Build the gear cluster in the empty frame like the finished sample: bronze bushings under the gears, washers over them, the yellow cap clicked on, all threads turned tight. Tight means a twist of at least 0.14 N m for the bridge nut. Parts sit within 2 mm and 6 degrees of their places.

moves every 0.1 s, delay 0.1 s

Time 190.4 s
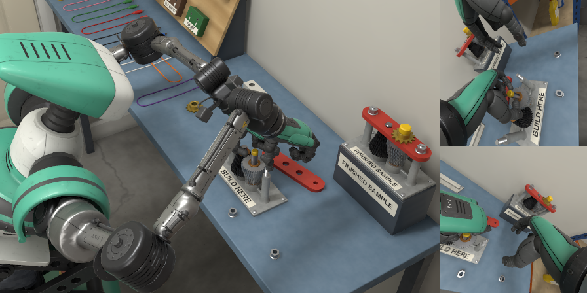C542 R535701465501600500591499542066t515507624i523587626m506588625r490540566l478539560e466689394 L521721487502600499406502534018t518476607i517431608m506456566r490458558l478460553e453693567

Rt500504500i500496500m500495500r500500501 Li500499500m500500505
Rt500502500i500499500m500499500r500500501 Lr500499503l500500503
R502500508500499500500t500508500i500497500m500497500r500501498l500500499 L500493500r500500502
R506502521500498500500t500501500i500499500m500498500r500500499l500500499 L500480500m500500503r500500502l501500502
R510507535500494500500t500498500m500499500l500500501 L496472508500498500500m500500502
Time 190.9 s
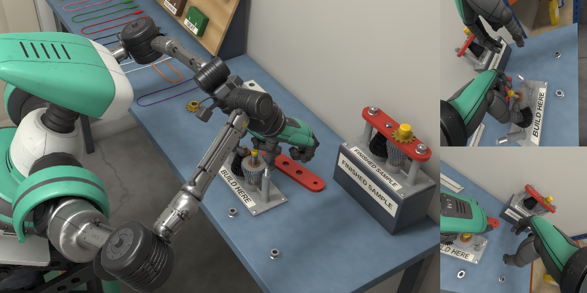C542 R536701466501600500590499543056t515513624i524584626m506584626r490540566l479539559e466689394 L521720487502600499406502534024t516480607i516426608m506456573r490459565l478461558e453693566

R513513546500490500500r500500501l500500501 L489472522500495500500m500500501
R514521550500487500500 L482481536500492499500e485489529
R514527550500486500500e522504528 L478491546500490499500e480492539
R513535544501487500500t500499500e521511524 L476498550501489500500e478497542
R511542538501488499500 L476502550501489501500e476500541
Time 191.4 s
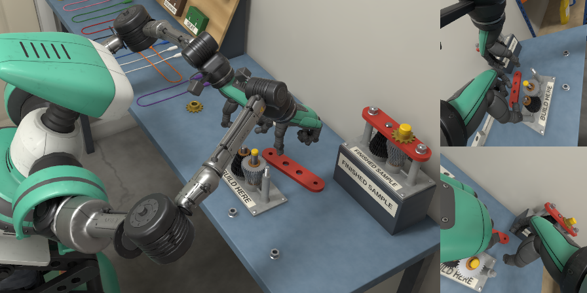C542 R542709488500600500582500558057t515511624i524583626m506583626r490540566l479539560e475686408 L515710499503600499403503525024t516480607i517426608m506456575r490459566l479461560e447688576

R508546528501490499500 L475503550500489501500
R505544518501493499500 L475504550500489500500
R502538510501496500500 L475506551501488500500
R501527504500498500500 L476507550501489500500
R500515501 L476507550500489501500e466509532
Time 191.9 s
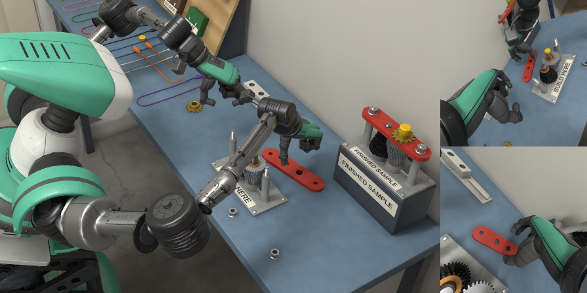C542 R546729500500600500572500569057t515510624i524583626m506583626r490540566l479539560e482693414 L503711522504600499400504507024t516480607i517426608m506456575r490459566l479461560e434690596

R499507500 L475508550500489501500e463509530
L475510550501489500500e462512528
L476512549501489500500e461515526
L478514545501490500500
L481515539500491501500
